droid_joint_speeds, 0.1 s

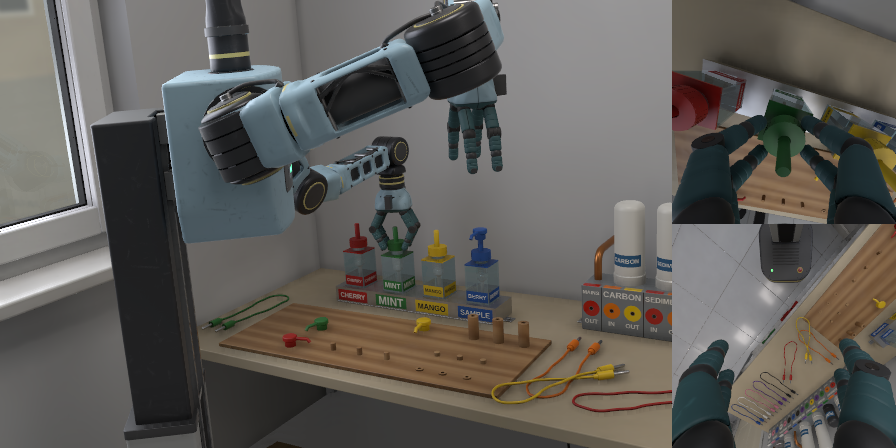R joints 109 21 -88 98 109 -96 -12, 411 -17 1257, 0 0 -100, 0 100 0, 112, tips 19 -66 131, 19 66 131, -19 66 131, -19 -66 131. L joints 14 38 33 65 22 -100 115, 367 628 955, 0 0 -100, 92 -40 0, 35, tips 18 26 131, 19 -26 131, -19 -26 131, -19 26 131. Torso joints 858. Base. Camera 112 -1282 1482, 6 97 -24, 99 -8 -8

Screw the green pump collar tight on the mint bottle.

[0.00, 0.00, 0.00, 0.00, 0.00, 0.00, 0.00, 0.00, 0.000, 0.000, 0.000, 0.000, 0.000, 0.000, 0.000, 0.000, 0.000, 0.000, 0.000, 0.000, 0.18, -0.09, 0.12, -0.12, -0.29, -0.02, 0.85, 0.74, 0.000, -0.027, 0.011, 0.000, 0.003, 0.011, 0.000, 0.003, 0.010, 0.000, -0.003, 0.020, 0.000, 0.000, 0.000, 0.00]
